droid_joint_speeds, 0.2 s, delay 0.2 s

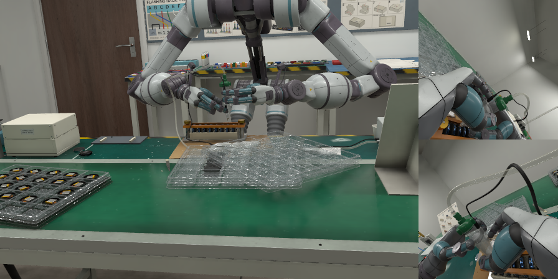R joints 32 42 -34 128 57 -33 55, 517 27 125, -15 90 -41, 99 17 2, 32, tips 21 22 153, 21 94 154, 9 54 93. L joints 16 46 -27 131 10 -5 113, 513 42 175, 17 -99 0, -99 -17 0, 38, tips 21 -29 153, 30 -87 155, 6 -86 154. Torso joints 441. Base. Camera 1962 519 441, -90 -35 -27, -34 94 -6

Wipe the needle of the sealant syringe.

[0.01, 0.05, 0.01, 0.00, 0.06, 0.02, -0.01, 0.73, 0.000, 0.000, 0.000, 0.000, 0.000, 0.000, 0.000, 0.000, 0.000, 0.02, 0.02, -0.01, 0.03, -0.14, -0.03, 0.17, 0.81, 0.000, 0.000, 0.000, 0.000, 0.000, 0.000, 0.000, 0.000, 0.000, 0.000, 0.000, 0.000, 0.00]
